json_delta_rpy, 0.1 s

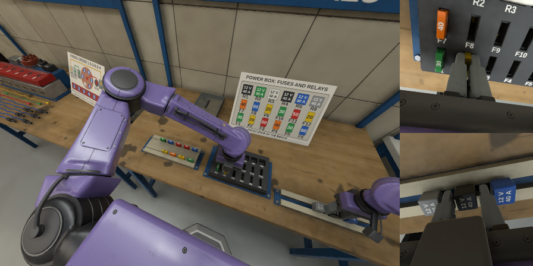R 403 -385 41, 0 0 -100, 4 -100 0, 38. L 403 25 59, 0 0 -100, 4 -100 0, 8. Base. Head 22 51. Camera 121 29 623, 58 24 -78, 38 -92 0

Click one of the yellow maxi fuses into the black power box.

{"right": {"grip": 0.00}, "left": {"grip": 0.23}}
